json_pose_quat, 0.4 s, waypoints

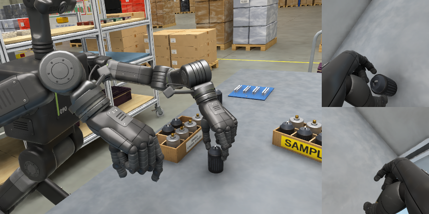R 499 -353 161, 0 0 -100, 100 0 0, 32, tips 15 14 124, 15 79 125, 7 43 74, -10 40 66, -21 39 59. L 606 -84 60, 0 1 -100, -72 69 1, 33, tips 15 -14 124, 15 -79 125, 7 -43 74, -10 -40 66, -21 -39 60. Base. Camera 696 -742 456, -32 88 -36, 95 31 -9
{"right": {"position": [0.499, -0.353, 0.161], "rotation": [0.001, -0.706, -0.708, -0.002], "gripper": 0.032, "thumb": [0.015, 0.014, 0.124], "index": [0.015, 0.079, 0.125], "middle": [0.007, 0.043, 0.074], "ring": [-0.010, 0.040, 0.066], "little": [-0.021, 0.039, 0.059]}, "left": {"position": [0.606, -0.084, 0.060], "rotation": [0.001, -0.391, 0.920, 0.004], "gripper": 0.033, "thumb": [0.015, -0.014, 0.124], "index": [0.015, -0.079, 0.125], "middle": [0.007, -0.043, 0.074], "ring": [-0.010, -0.040, 0.066], "little": [-0.021, -0.039, 0.060]}, "base": [0.000, 0.000, 0.000]}

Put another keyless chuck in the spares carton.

{"right": {"rotation": [0.000, -0.705, -0.709, -0.002], "middle": [0.007, 0.043, 0.073]}, "left": {"gripper": 0.019, "thumb": [0.015, -0.022, 0.124], "index": [0.015, -0.071, 0.125], "ring": [-0.010, -0.040, 0.065]}}
